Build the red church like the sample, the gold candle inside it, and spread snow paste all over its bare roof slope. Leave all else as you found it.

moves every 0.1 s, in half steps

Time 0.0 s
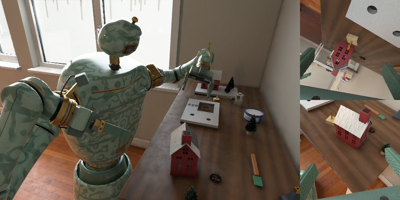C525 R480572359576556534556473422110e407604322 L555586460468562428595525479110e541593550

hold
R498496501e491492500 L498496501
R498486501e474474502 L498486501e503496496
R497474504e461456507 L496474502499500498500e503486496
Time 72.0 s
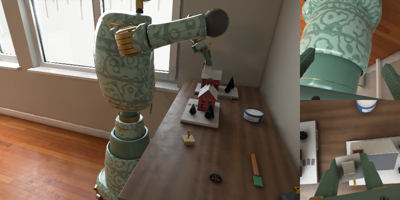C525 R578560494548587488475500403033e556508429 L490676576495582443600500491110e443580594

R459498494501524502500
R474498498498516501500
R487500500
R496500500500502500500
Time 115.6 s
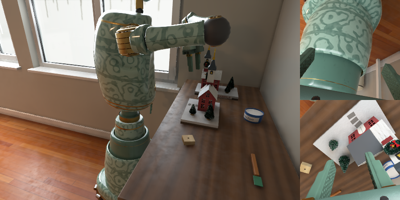C525 R557565480513598488576498566049e554513416 L490676576495582443600500491110e443580594

R484500456505540504500
R487500457505540504500
R489500461505538504500
R493500465504538503500e484522465
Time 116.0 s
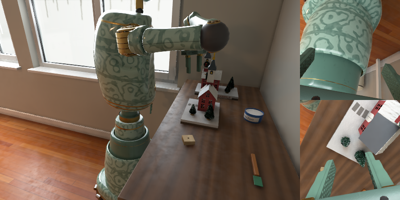C525 R554565471507599489591498541049e550517407 L490676576495582443600500491110e443580594

R496500466504538500500
R499500467505538497500
R501498468505538497500
R503500467505538497500
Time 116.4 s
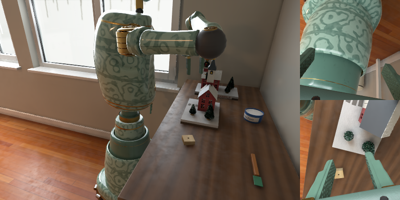C525 R554565464505599491599496515049e546521400 L490676576495582443600500491110e443580594

R504500469506538499500
R506500468508538498500
R508498467507538496497
R508498467505538497500
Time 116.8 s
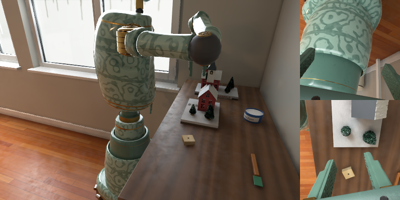C525 R555565457506600495599494486046e540524392 L490676576495582443600500491110e443580594

R508500467505538497500
R508500467505538497500
R509500466506538499500
R509500466506538499500
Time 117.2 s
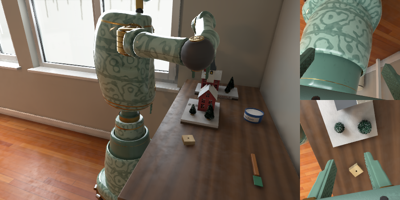C525 R557565450505600498591494459046e534526386 L490676576495582443600500491110e443580594

R508498469505538497500
R508500467505538497500
R508500467507538496500
R509500466507538496500
